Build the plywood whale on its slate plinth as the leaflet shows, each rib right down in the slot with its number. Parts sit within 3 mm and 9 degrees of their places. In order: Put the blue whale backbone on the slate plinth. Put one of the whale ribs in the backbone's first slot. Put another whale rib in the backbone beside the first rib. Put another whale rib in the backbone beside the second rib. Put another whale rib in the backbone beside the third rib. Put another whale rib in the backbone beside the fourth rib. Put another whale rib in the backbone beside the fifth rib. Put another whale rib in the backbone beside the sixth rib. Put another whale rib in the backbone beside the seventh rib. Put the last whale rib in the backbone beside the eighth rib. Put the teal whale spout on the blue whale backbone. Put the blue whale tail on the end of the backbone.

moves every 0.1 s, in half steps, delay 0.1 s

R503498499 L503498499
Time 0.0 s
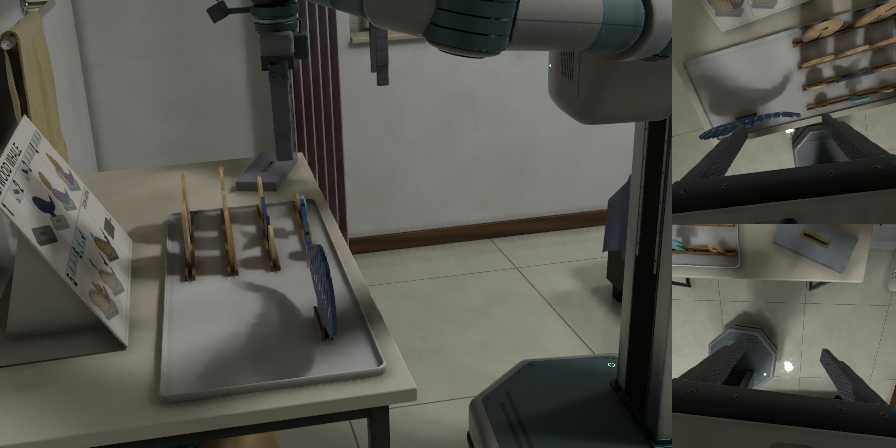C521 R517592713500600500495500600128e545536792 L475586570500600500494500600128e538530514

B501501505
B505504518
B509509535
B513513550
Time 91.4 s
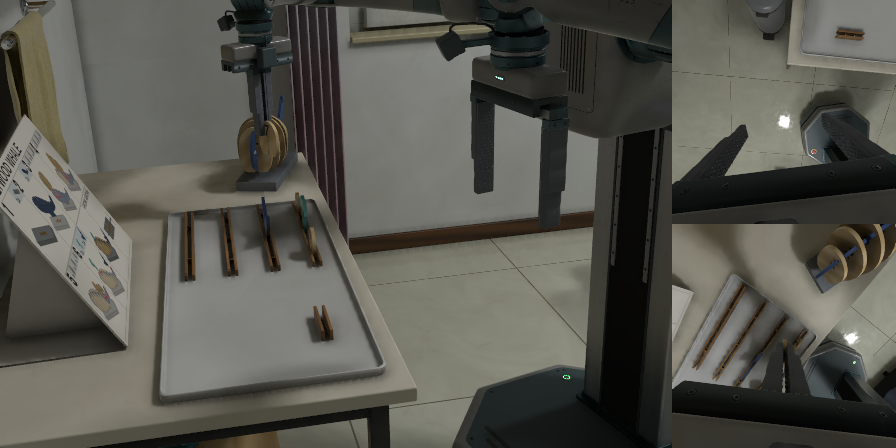C521 R458603659500600499579501562005e489542739 L549589499500600500460500592128e625537464

R491470646502462501500
R489470644503462499500
R489472644501464498500
R489472644501464498500
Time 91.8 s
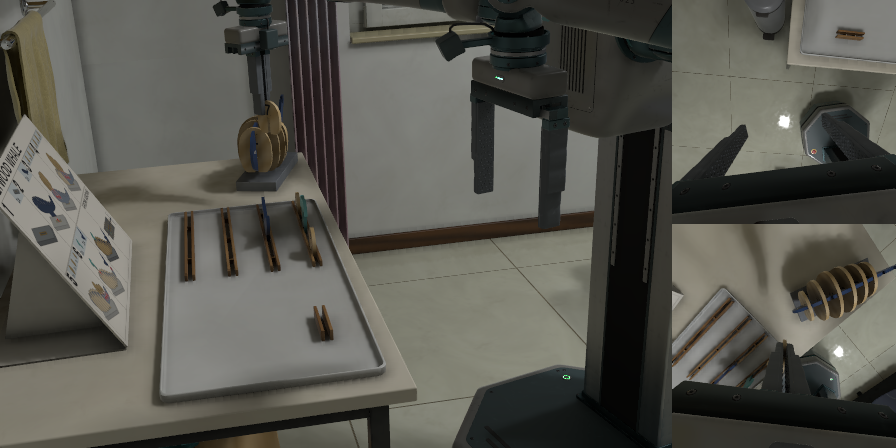C521 R456599682500600499564501577005e501543754 L549589499500600500460500592128e625537464

R492472644500464500500
R492470644502464501500
R491472646502464501500
R491476646502462501500
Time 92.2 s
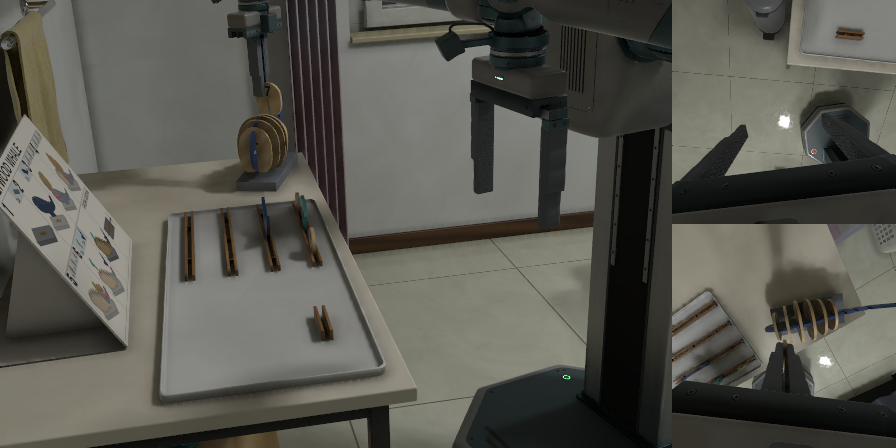C521 R454595704500600499548501588005e512543765 L549589500500600500460500592128e624537464

R489486644502462501500
R490506643502464501500
R492526632502466501500
R495546604502474501500
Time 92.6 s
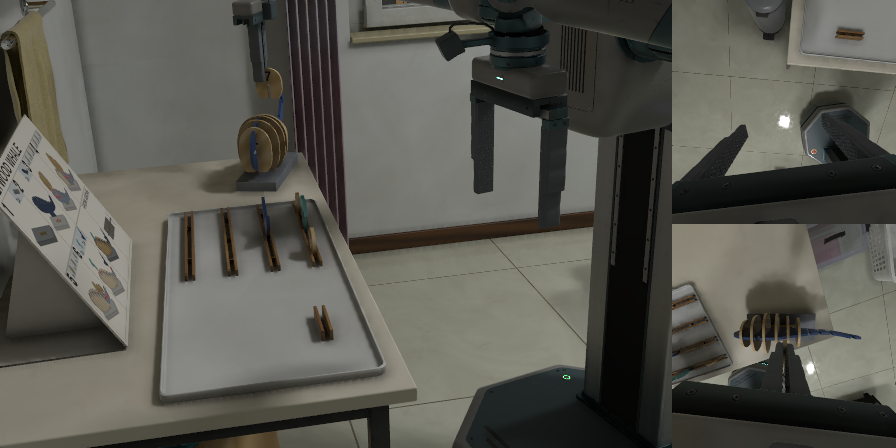C521 R452593730500600499527501596005e524545773 L549589500500600500460500592128e624537464

R497556568502482501500
R499548537
R501532517
R502516508
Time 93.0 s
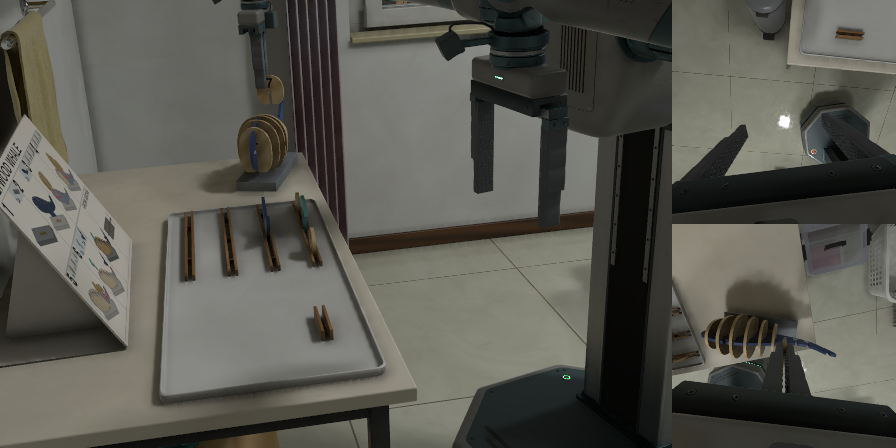C521 R451600741500600499518500598005e527546775 L549589500500600500460500592128e624537464

hold
hold
hold
hold
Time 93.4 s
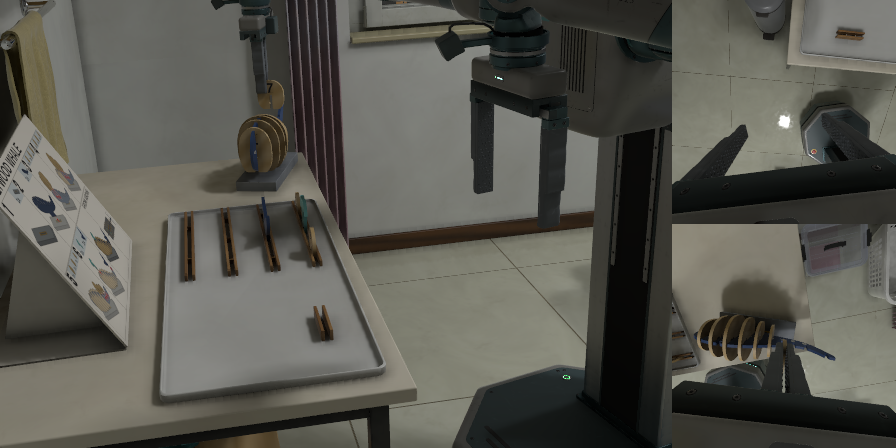C521 R451603742500600500517500598005e528546775 L549589500500600500460500592128e624537464

hold
hold
R502496497
R503496495
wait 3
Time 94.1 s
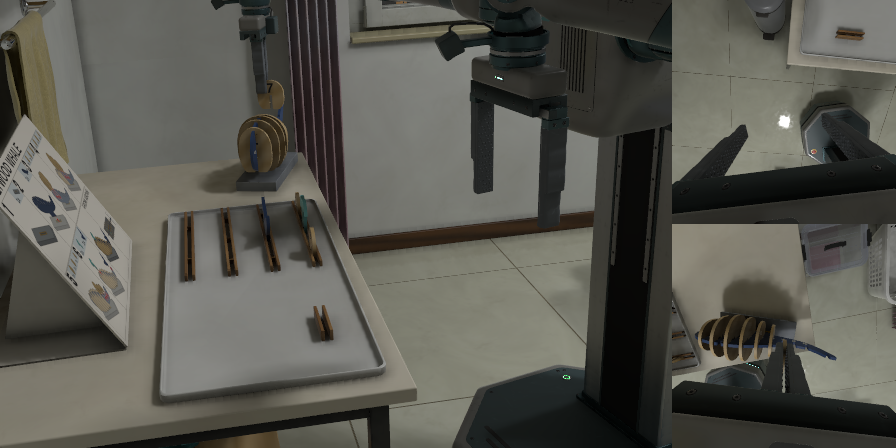C521 R451603741500600500517500598005e528546775 L549589500500600500460500592128e624537464

hold
R502518501
R502536501502498501500
R502546501
R502544501
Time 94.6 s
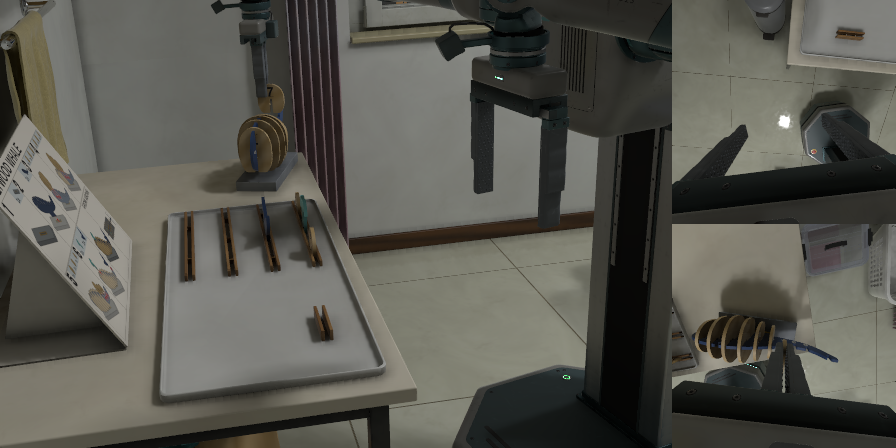C521 R451606741500600500517500599005e528546775 L549589500500600500460500592128e624537464

R503542499499500502500
R503546499
R503548499
R503548499
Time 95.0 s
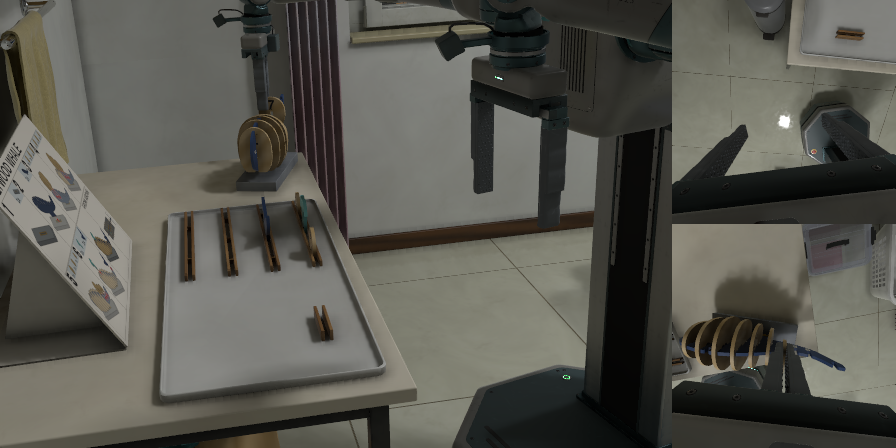C521 R451614741500600500517500599005e529547776 L549589500500600500460500592128e624537464

R503548499
R503550499
R503548499
R502542501
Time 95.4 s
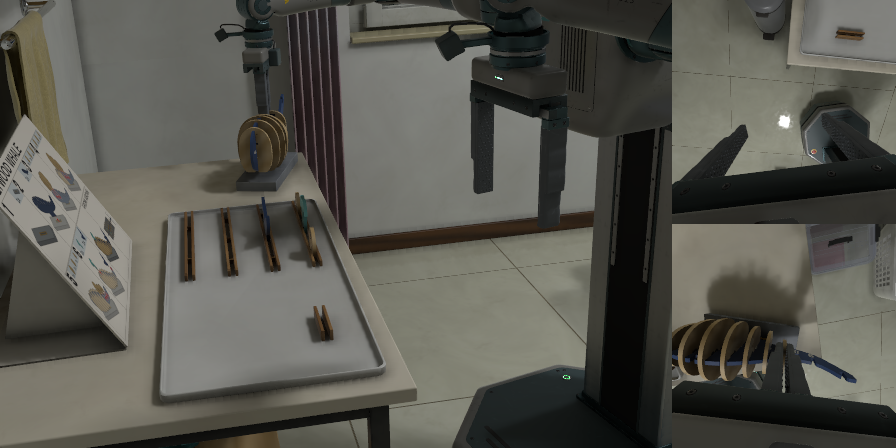C521 R451622741500600500517500599005e529548776 L549589500500600500460500592128e624537464

R502526501
hold
hold
R503500499
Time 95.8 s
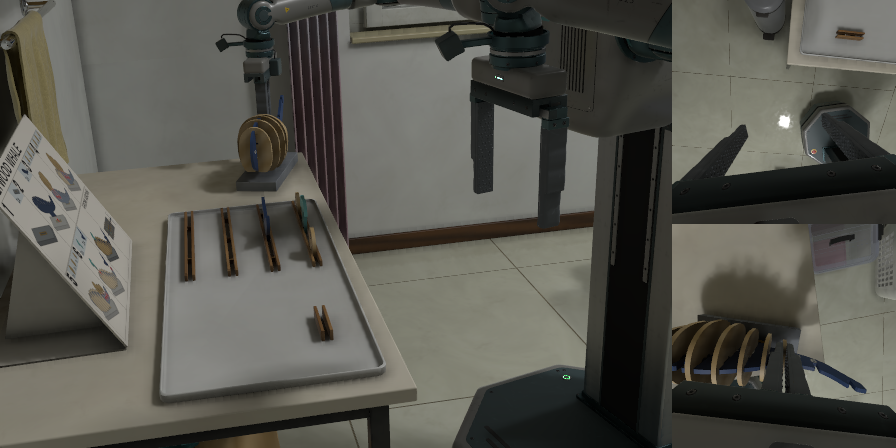C521 R451626741499600500517500599005e529548775 L549589500500600500460500592128e624537464

hold
hold
R503500499500500500511
hold
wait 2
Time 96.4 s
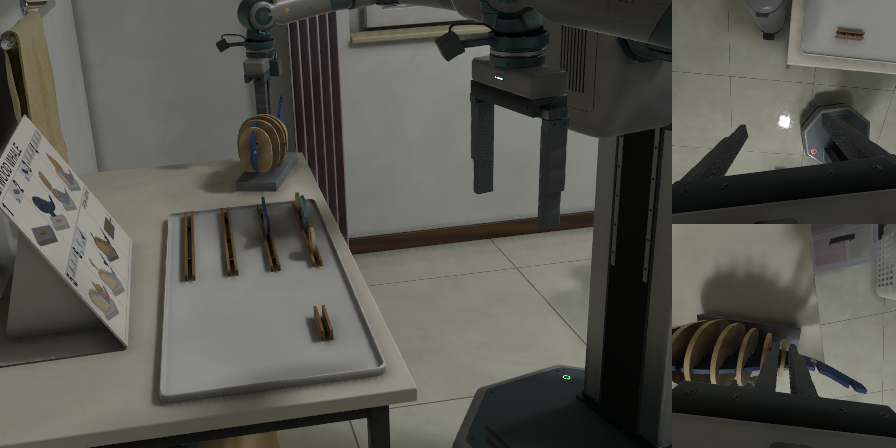C521 R451626741500600500517500599016e529548775 L549589500500600500460500592128e624537464

R500482500
R500454500
R502418497
R505384491500502500500
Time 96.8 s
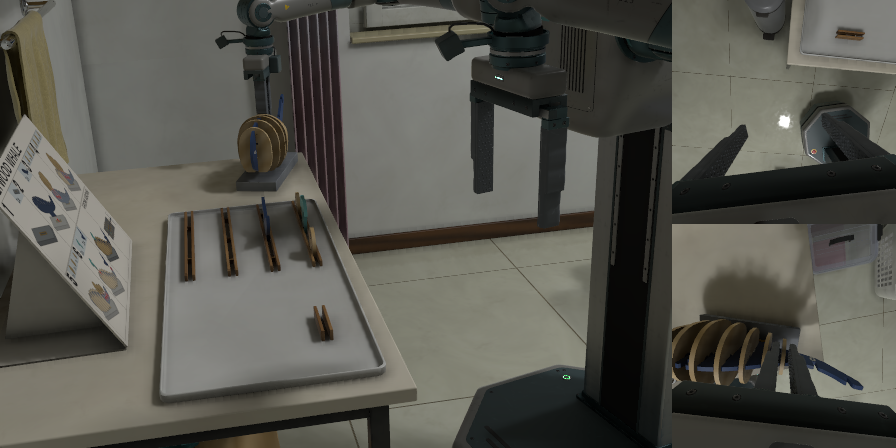C521 R451623741500600500517500599016e529548775 L549589500500600500460500592128e624537464

R510380467500508500500
R518398430500518500500
R526434392500528500500
R532472368500534500500
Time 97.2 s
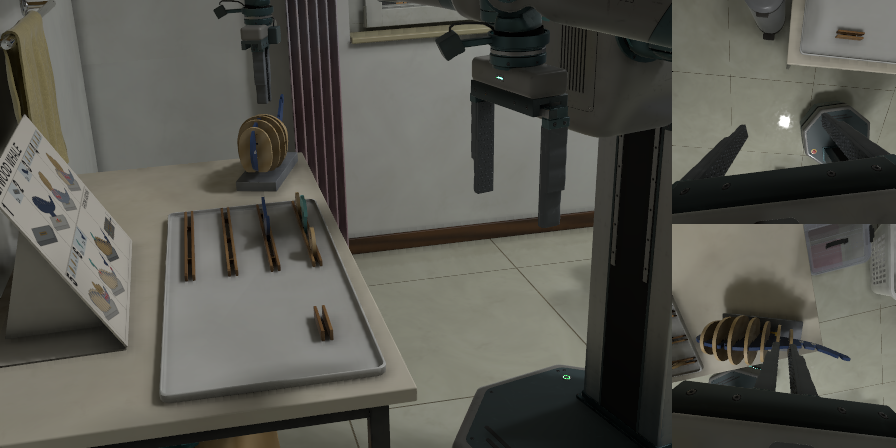C521 R452606735499600500522501598016e528547775 L549589500500600500460500592128e624537464

R533498357500538500514
R536514352499540497500
R536520352498540499500e431504455
R537522350498540499500e427504450
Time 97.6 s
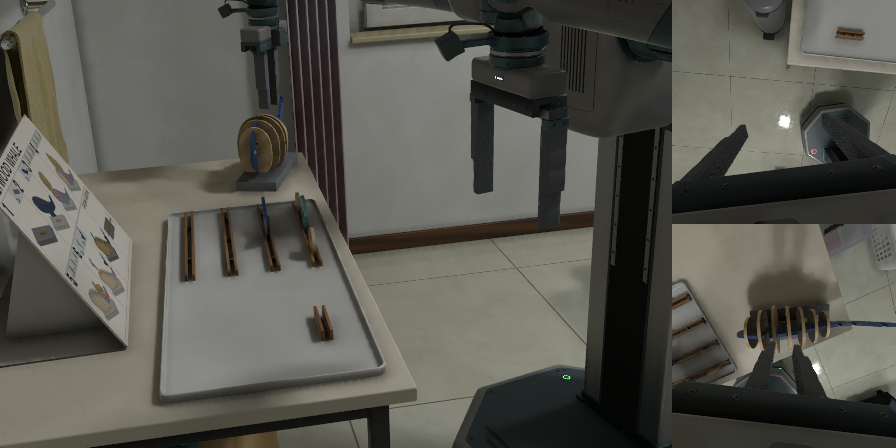C521 R457605713499600501542500591030e521547771 L549589499500600500460500592128e624537464

R537522350498540499500e421502442
R537522350498540499500
R536520352498540499500
R535522351498540499500
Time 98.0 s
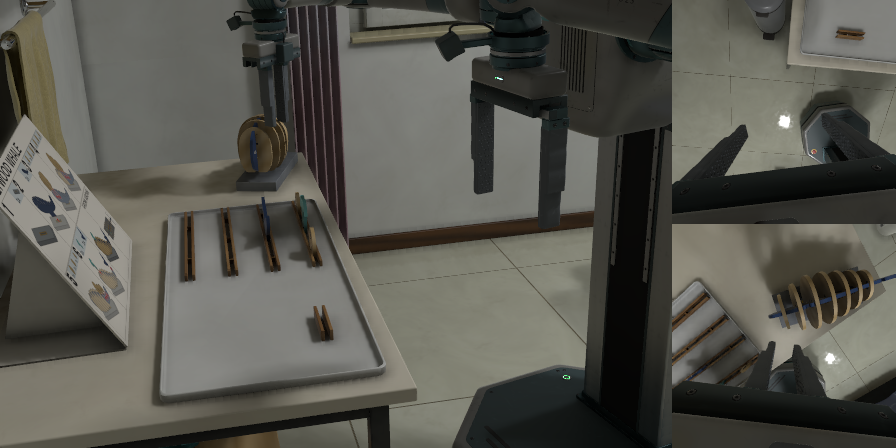C521 R462609689499600501560500580030e509548762 L549589499500600500460500592128e624537464

R536522352498540499500
R536522352498538499500
R536522352498538499500e418514391
R536522352497540501500e421514382
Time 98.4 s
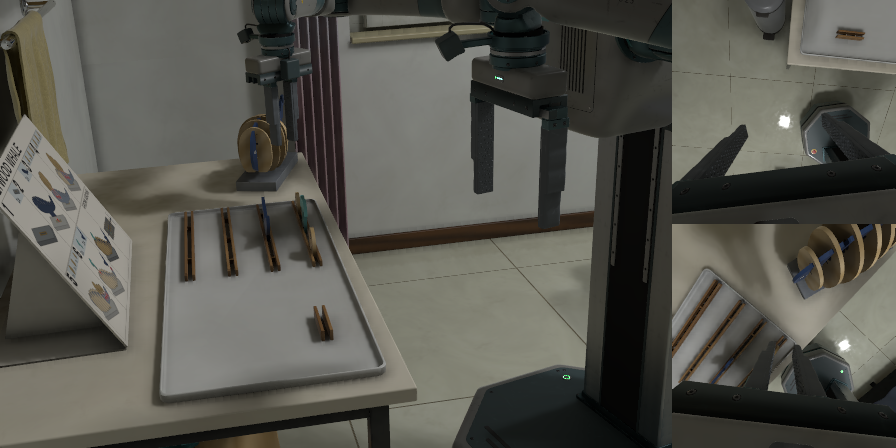C521 R468613666500600501576500565030e496550748 L549589499500600500460500592128e624537464

R536522352499540502500e424512376
R536524352499540502500e430516371
R535522351500540500500
R535520351498540499500
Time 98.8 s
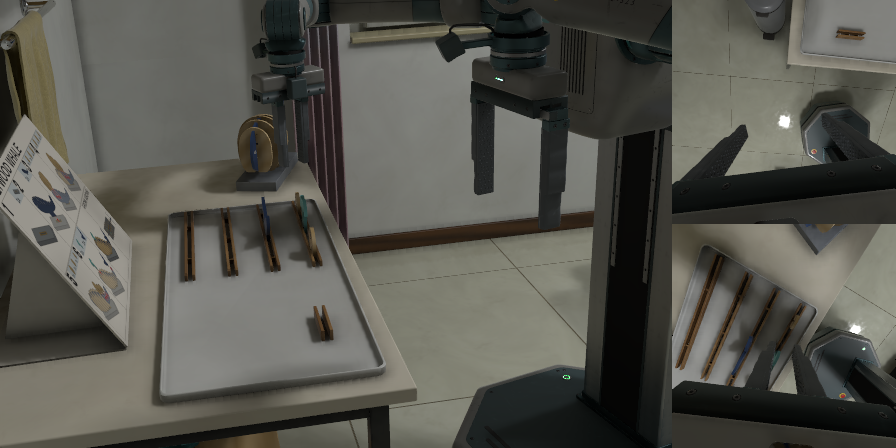C521 R473617642500600501588500547030e484552729 L549589499500600500460500592128e624537464

R536524352498540499500
R535528354497538501500
R532534370497534501500
R527544400497526501500
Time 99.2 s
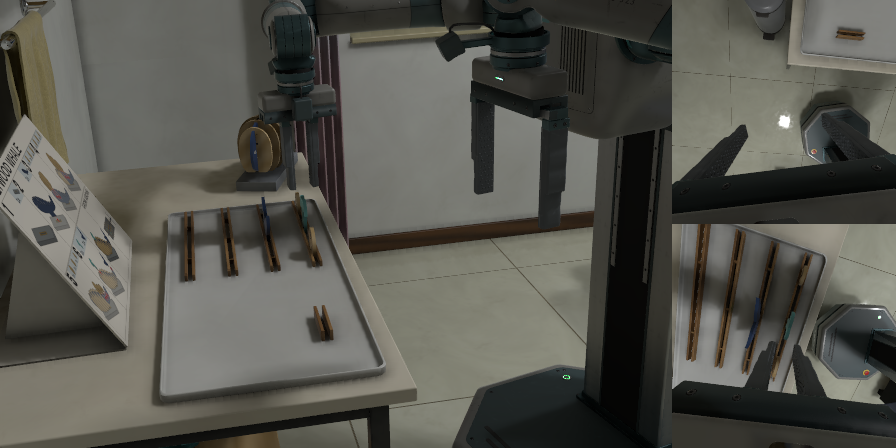C521 R478621619500600501596500527030e476555706 L549589499500600500460500592128e624537464

R518544434499518502500
R510536464499510502500
R506522482
hold
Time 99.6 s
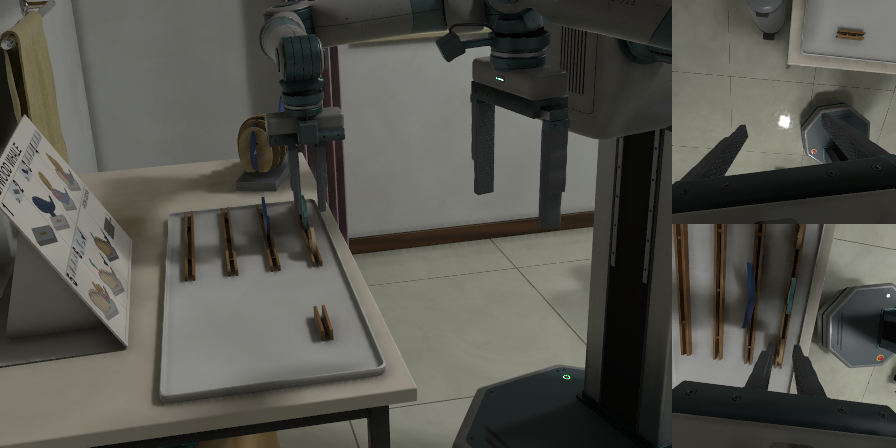C521 R481627608500600501598500517030e474560693 L549589499500600500460500592128e624537464

hold
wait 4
R500500504
R499500506
hold
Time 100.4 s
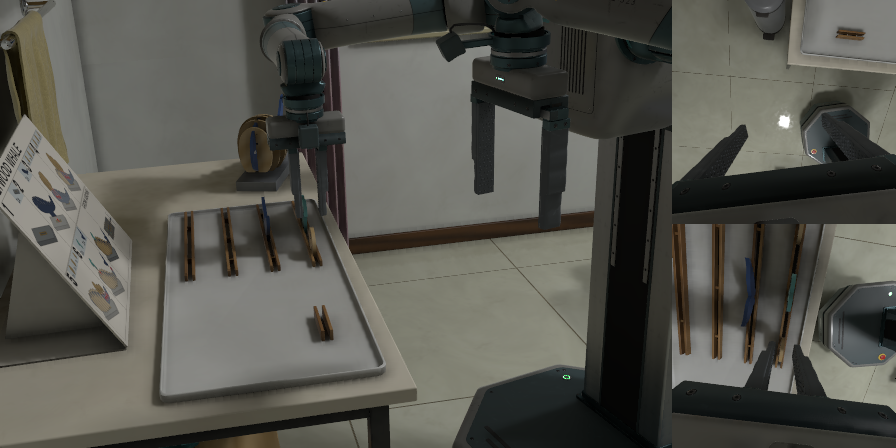C521 R481628607500600500599500517030e474561692 L549589499500600500460500592128e624537464

hold
hold
hold
R500522500498502499500
R500544500
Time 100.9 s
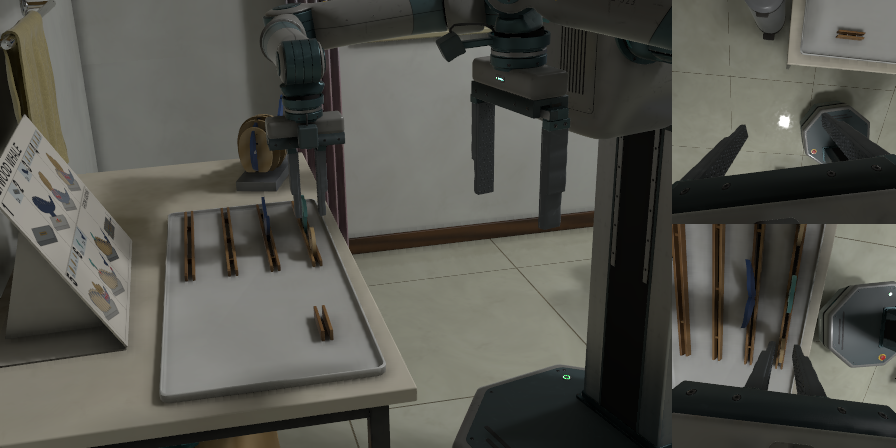C521 R481628608500600500599500517030e474561692 L549589499500600500460500592128e624537464

R500556500e504524498
R500552500e504524493
R500536500
R502524501
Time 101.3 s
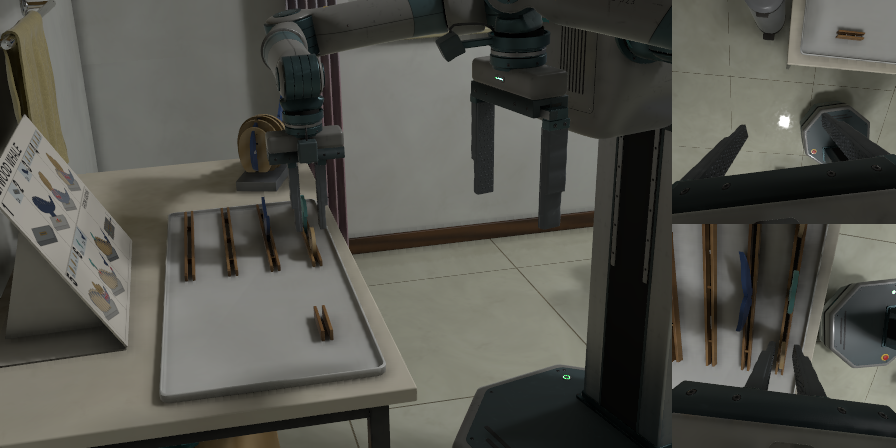C521 R480635607500600500599500516030e474564692 L549589499500600500460500592128e624537464

R501512503
hold
hold
R502500501500500500470
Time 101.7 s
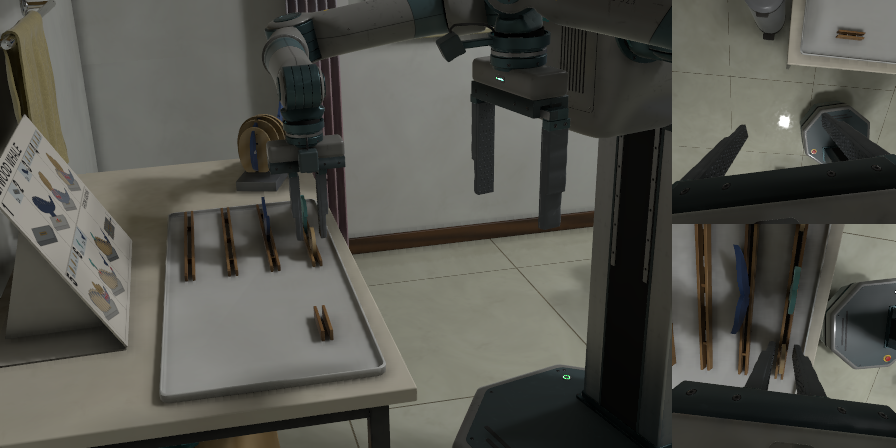C521 R480639607500600500599500516030e474566692 L549589499500600500460500592128e625537464

R502498501
hold
hold
R501494503
